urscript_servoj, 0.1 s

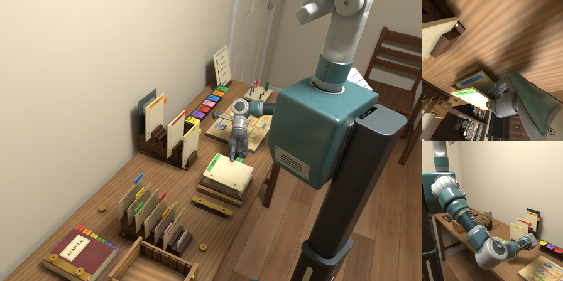R joints 30 44 -53 84 101 -89 79, 361 -95 73, -61 79 -5, -4 -9 -99, 0, tips 15 37 124, 24 52 125, 6 54 125, -10 43 56, -22 42 51. Torso joints 792. Base. Camera -276 758 955, 53 -60 -60, -70 -71 9
servoj([0.5208, 0.7697, -0.9168, 1.4701, 1.7605, -1.5562, 1.3864])
rq_move(254)
set_thumb([0.015, 0.037, 0.124])
set_index([0.024, 0.052, 0.125])
set_middle([0.006, 0.054, 0.125])
set_ring([-0.010, 0.043, 0.056])
set_little([-0.022, 0.042, 0.051])
set_torso([0.792])
set_base([0.000, 0.000, 0.0000])

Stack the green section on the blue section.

servoj([0.5272, 0.8109, -0.9365, 1.5949, 1.6377, -1.4869, 1.4669])
set_thumb([0.017, 0.051, 0.119])
set_index([0.022, 0.043, 0.121])
set_middle([0.006, 0.050, 0.123])
set_ring([-0.011, 0.042, 0.056])
set_little([-0.021, 0.042, 0.051])
set_base([0.000, 0.000, 0.0001])
